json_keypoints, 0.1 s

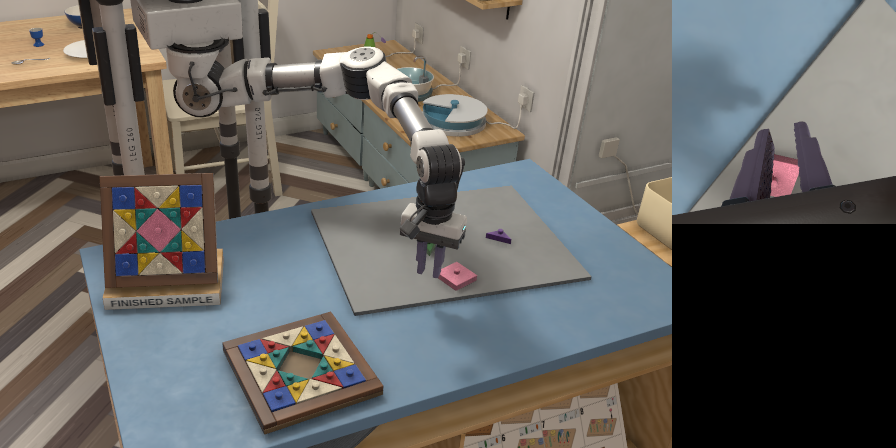R 784 282 82, 0 0 -100, -73 -68 0, 20. Base. Camera 1786 -343 936, -77 33 -54, 39 92 1
{"arm": {"points": [784.6, 281.5, 202.1, 799.1, 295.4, 82.2, 769.8, 268.3, 82.1]}, "base": [0.0, 0.0, 0.000]}

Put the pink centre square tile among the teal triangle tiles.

{"arm": {"points": [765.0, 334.3, 198.1, 779.6, 348.2, 78.2, 750.0, 321.4, 78.1]}, "base": [0.0, 0.1, 0.000]}
